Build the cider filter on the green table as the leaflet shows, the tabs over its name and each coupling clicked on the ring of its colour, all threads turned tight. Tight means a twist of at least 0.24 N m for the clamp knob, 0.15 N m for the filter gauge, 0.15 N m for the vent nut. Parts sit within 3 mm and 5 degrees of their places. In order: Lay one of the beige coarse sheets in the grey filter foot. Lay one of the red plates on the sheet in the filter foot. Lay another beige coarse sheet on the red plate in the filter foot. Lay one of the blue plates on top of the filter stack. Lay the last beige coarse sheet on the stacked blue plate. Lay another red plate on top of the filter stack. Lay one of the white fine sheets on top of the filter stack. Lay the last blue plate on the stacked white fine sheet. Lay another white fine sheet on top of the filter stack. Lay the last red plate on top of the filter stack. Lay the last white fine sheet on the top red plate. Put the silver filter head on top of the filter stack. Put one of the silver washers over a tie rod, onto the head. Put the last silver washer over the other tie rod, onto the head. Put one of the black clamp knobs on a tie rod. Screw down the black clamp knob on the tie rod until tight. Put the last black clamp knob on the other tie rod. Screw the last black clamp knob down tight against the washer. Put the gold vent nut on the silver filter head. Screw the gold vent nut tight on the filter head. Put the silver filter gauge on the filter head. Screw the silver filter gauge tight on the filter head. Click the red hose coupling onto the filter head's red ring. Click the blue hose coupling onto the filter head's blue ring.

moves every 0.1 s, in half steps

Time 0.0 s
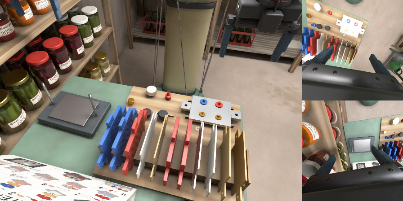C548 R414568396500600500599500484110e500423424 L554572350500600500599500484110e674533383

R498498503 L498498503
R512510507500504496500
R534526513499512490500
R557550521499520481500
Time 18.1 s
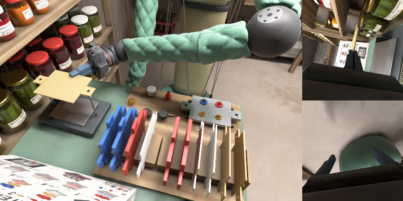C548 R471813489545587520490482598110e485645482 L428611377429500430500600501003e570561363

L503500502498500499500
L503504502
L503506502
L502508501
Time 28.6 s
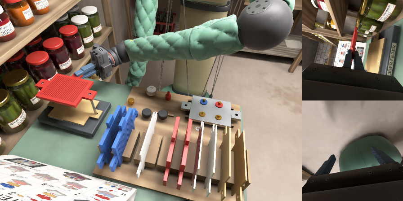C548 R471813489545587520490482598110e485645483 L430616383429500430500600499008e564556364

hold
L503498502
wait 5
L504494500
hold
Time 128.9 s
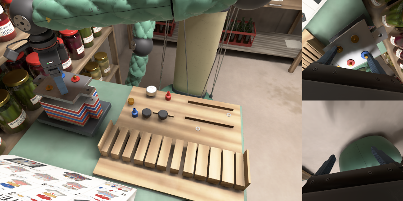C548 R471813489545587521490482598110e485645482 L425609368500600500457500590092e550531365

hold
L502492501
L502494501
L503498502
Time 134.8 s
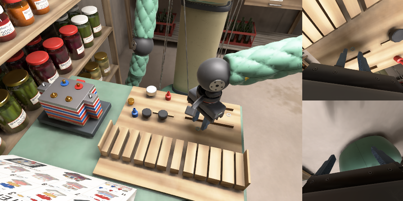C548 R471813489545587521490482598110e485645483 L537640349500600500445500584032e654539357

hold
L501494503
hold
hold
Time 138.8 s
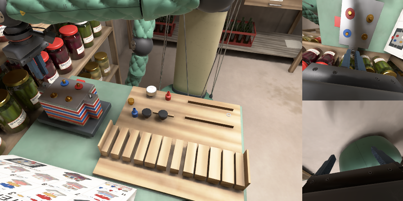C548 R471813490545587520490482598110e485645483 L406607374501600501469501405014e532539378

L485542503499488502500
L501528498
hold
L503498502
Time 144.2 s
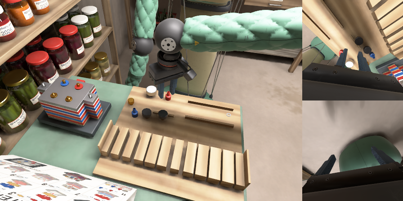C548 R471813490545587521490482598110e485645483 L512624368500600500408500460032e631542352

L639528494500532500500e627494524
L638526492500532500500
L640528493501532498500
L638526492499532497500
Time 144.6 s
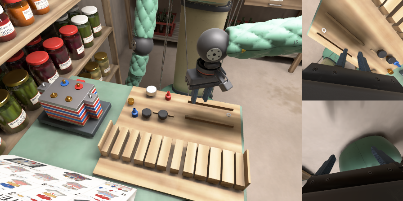C548 R471813490545587521490482598110e485645483 L541630366500600500402500483032e658540358

L636526492500532500500
L629524493500532500500e609484551
L609528495501526498500
L567530499498516499500
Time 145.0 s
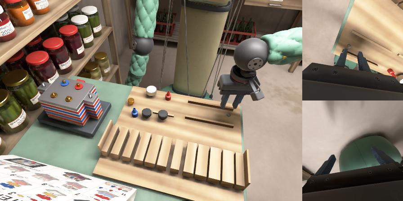C548 R471813490545587521490482598110e484645484 L566636364500600500400500503032e682537369

L530526501498508499500
L509514500
hold
hold
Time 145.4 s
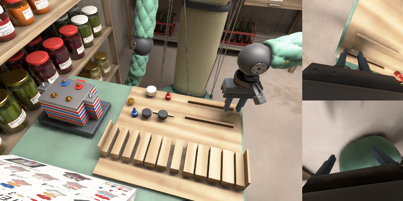C548 R471813490545587521490482598110e484645484 L568639364500600500400500505032e685538371

L498496503500500500500
L498506503
L498526503
L501538503
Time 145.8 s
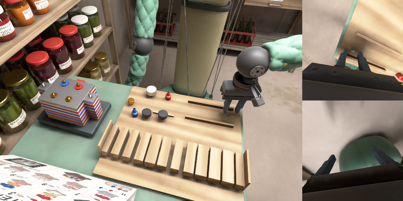C548 R471813489545587521490482598110e485645484 L568643364500600500400500505032e684540371

L499534502
L498520503
hold
L501498503500500500468
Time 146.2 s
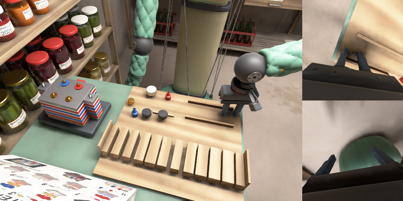C548 R471813490545587521490482598110e484645484 L568647364500600500400500505032e683542370

hold
hold
hold
L495486501
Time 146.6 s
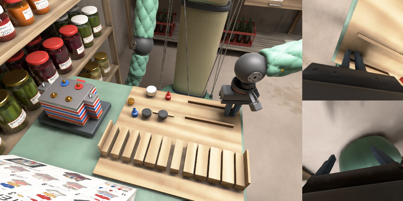C548 R471813490545587521490482598110e484645484 L568647364500600500400500505015e683542371

L492464502
L464450502e474482481
L421454501e432490459
L383460500e394500444
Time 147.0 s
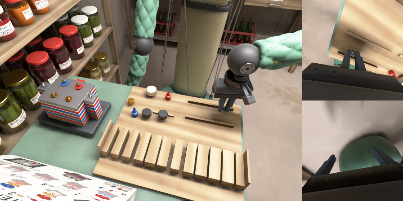C548 R471813490545587520490482598110e484645484 L557639364500600500400500505015e678539367

L372466498e381506446
L370462497
L373464501
L370462502
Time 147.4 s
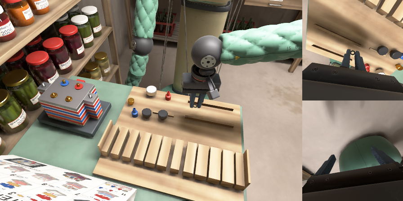C548 R471813489545587521490482598110e485645484 L531632363500600500400500505015e654540357

L373464501e377502469
L369462499e372496473
L369464499e371496479
L369464499e372498487
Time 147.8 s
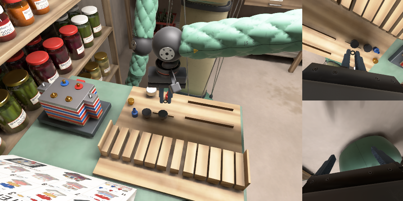C548 R471813490545587521490482598110e485645483 L505625362500600500400500505015e629539351

L371464500e371498493
L371462500e372496498
L371462500e371496504
L372462498
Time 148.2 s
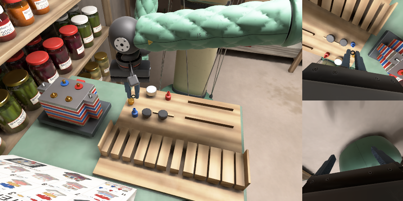C548 R471813489545587520490482598110e485645483 L478618362500600501400500505015e604537350

L369462499
L375466498
L379466498e378496527
L403480500e397496527
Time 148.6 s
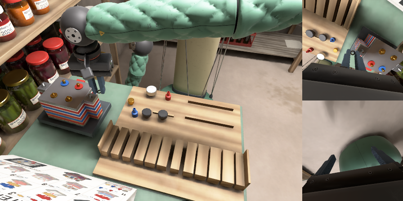C548 R471813490545587521490482598110e485645483 L452612361501600501400501505015e579536354

L440500500
L478514499
hold
hold
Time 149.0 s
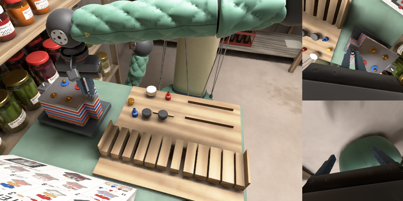C548 R471813489545587521490482598110e485645482 L446613361500600500400500505015e571536357

hold
hold
hold
hold
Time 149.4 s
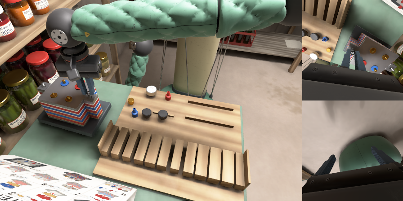C548 R471813490545587520490482598110e485645483 L446614361500600500400500505015e571536357

L501498503
hold
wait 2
L504498500
L505500499
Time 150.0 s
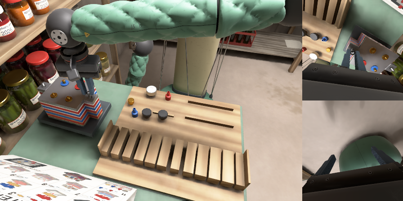C548 R471813490545587520490482598110e485645483 L446614361500600500400500505015e571537357

L505504499
L504506500
L504508500
L503508502
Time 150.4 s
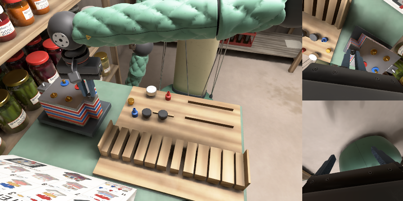C548 R471813490545587520490482598110e485645483 L447615361500600500400500505015e571538357

L504510500
L504510500
L504508500
hold
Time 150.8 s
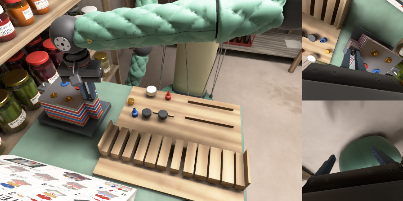C548 R471813490545587520490482598110e485645483 L447618361500600500400500505015e571539357

hold
L503498502500500500510
hold
hold
hold
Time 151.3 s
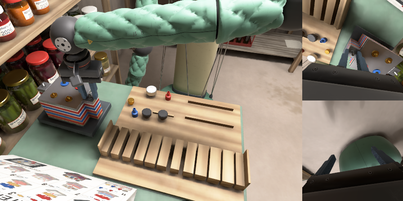C548 R471813490545587521490482598110e485645483 L447618361500600500400500505025e571539357

L502492501
L502470501
L506450501500498500500
L524452502503482506500
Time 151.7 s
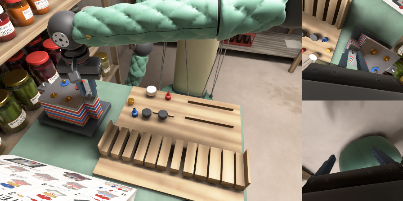C548 R471813490545587521490482598110e485645483 L447613361500600500400500505025e572537356

L546474503507464516527e568508481
L574510503516444525500e614540478
L589536505523430529500
L598554505529424530500
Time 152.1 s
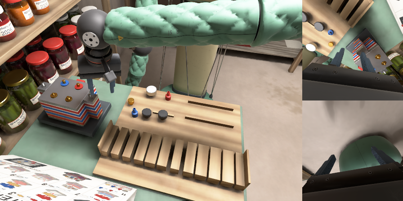C548 R471813490545587521490482598110e485645483 L460614361484598507406487468052e594543352

L596554506532426528500
L595552508536426525500
L593550507540428523500e646580531
L590550508544434520500e638572537
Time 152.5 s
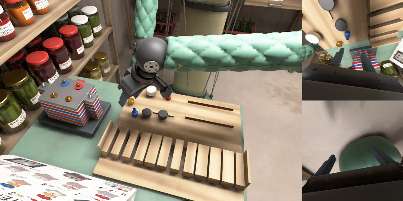C548 R471813490545587521490482598110e485645483 L479625362460590515439486422052e626560356

L575542506540446518500
L553542505528464511500
L529538502515482506500
L505522503505494503500
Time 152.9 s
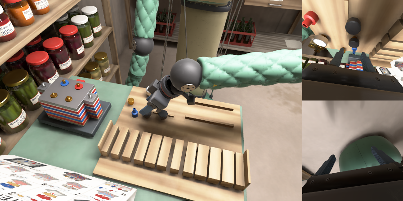C548 R471813490545587520490482598110e485645483 L491634363447582520464499407052e644570362

hold
hold
hold
L501496503
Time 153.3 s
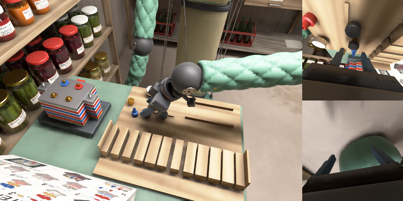C548 R471813490545587521490482598110e485645483 L491635363446582520465500406052e645571363

hold
L498496503
hold
hold
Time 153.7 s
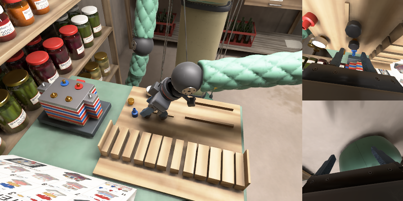C548 R471813489545587521490482598110e485645483 L491635363446582520465500406052e644571363

L498496503
hold
hold
L499502502498496492500
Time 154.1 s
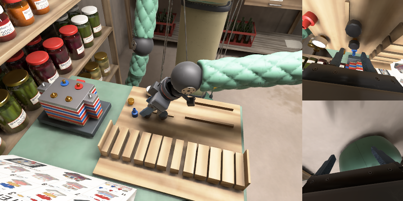C548 R471813490545587521490482598110e485645483 L491635363446582520465500406052e644571363

L499506502496492484500
L498512503494488478500
L500518504492486477500
L500526504494488483500
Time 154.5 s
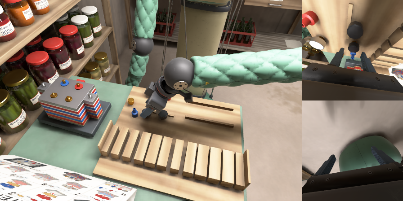C548 R471813490545587521490482598110e485645483 L490638363456589514472501404052e639569361

L501532503496494491500
L501524503
L500506500500500500478
hold
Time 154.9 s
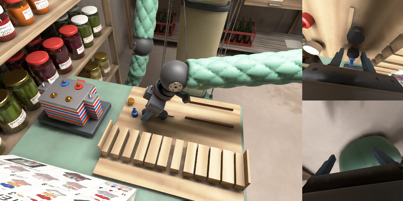C548 R471813489545587521490482598110e485645483 L491643363459591511475500403052e637570361

hold
hold
L500492504e493494496
L501470503
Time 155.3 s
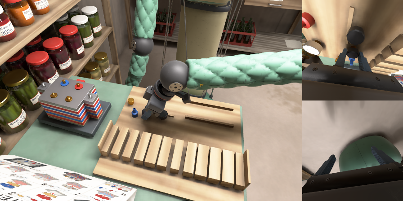C548 R471813490545587521490482598110e485645483 L491643363459591511474501403035e637570361

L499438502
L496404502
L485382505500496500500e486450480
L454388508499486497500
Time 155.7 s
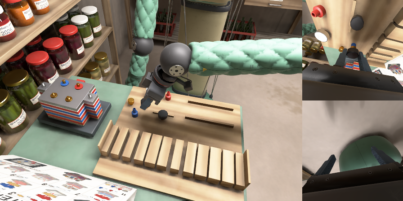C548 R471813489545587521490482598110e485645483 L490626363459591511476500403035e637562358

L419406513500476496500
L386436518500468496500
L374460518499462495500e365492490
L368472521498460496500e353498499
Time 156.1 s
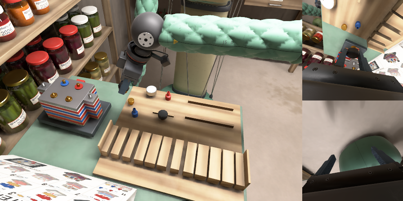C548 R471813490545587521490482598110e485645483 L470612366461592502496501400035e616557354

L366470520499458497500e349494506
L371472521498458499500
L371470521497458501500
L371470521496460502500
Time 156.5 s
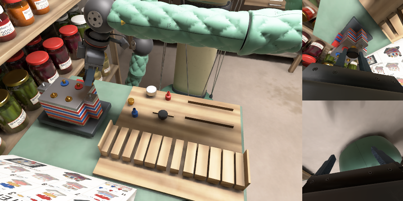C548 R471813489545587520490482598110e485645483 L442606369463593490526500403035e587555356

L370470518498460503500e358492539
L373470517498460503500e359486546
L376476519497460505500e364488553
L391498518497464505500
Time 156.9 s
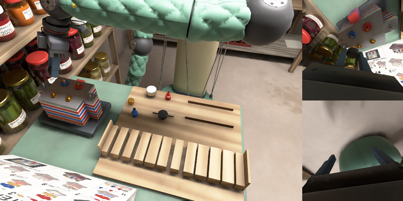C548 R471813490545587520490482598110e485645484 L415601373466592479552500414035e558553365

L414522513497472505500
L453540505498484503500
L484542500498494503500
L502528497499498502500
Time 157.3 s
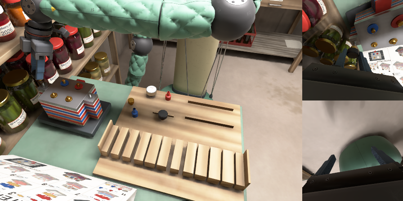C548 R471813489545587520490482598110e485645483 L402608374468591474563500422035e546556373

hold
hold
hold
hold
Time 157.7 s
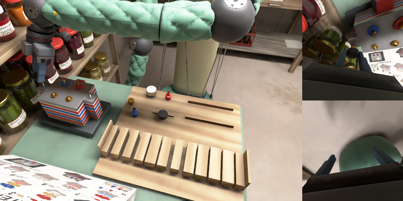C548 R471813490545587520490482598110e485645483 L402610374467591473563500422035e546557373

hold
hold
L507496500
hold
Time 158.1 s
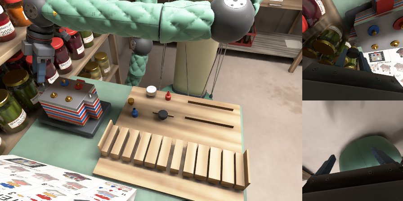C548 R471813490545587521490482598110e485645483 L403610374467591473563500422035e546557373

hold
hold
L502498501
L502502501
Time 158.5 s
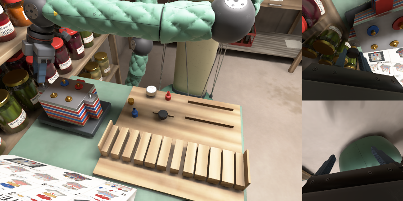C548 R471813490545587520490482598110e485645483 L403610374467591473563500422035e546557373

L502504501
L502504501
L502504501
L503508502
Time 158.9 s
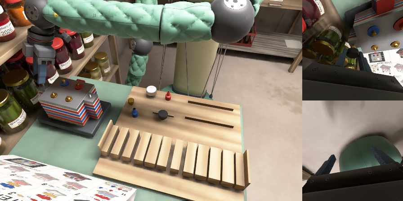C548 R471813490545587520490482598110e485645483 L403611374467591473563500422035e546558373

L503512502
L502498501500500500500
hold
hold
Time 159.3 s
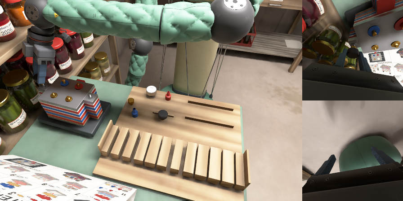C548 R471813490545587521490482598110e485645484 L402611374467591473563500422035e546558373

hold
hold
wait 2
L504498500
L504498498
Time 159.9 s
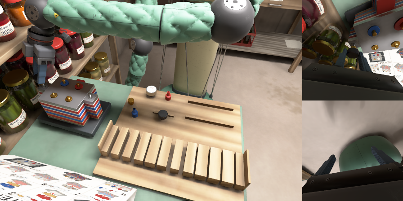C548 R471813490545587520490482598110e485645483 L403611374467590473563500422035e546558373

L505498499
hold
L505498503
L505498503
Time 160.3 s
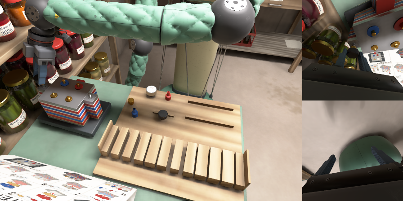C548 R471813490545587520490482598110e485645483 L403611374467590473563500422035e547558373

L506500506
L506500506501500498500
hold
L503498506
hold
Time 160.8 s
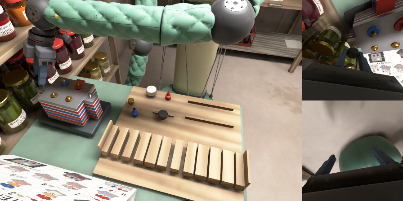C548 R471813490545587521490482598110e485645483 L403611374467590473563500422035e547558373

L501500505
L500498504
hold
L501498503
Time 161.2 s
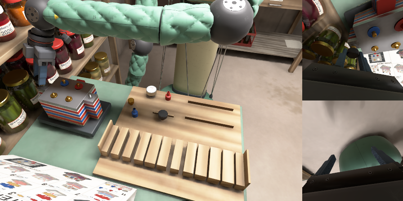C548 R471813490545587521490482598110e485645483 L403612374468591473563499423035e546558374

L502498501
L503500499
hold
L504500500
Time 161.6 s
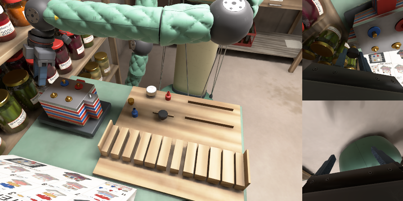C548 R471813490545587520490482598110e485645483 L403613374468591473563500422035e546559374

L504500505
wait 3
L503498502
L503500502
hold
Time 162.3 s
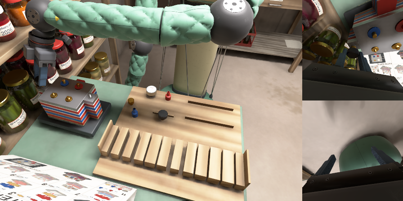C548 R471813490545587520490482598110e485645483 L403613374467591473563500422035e546559374

hold
L501502503500536500500
L500502504500572500500e522494485
L501502503500588500500e520482481
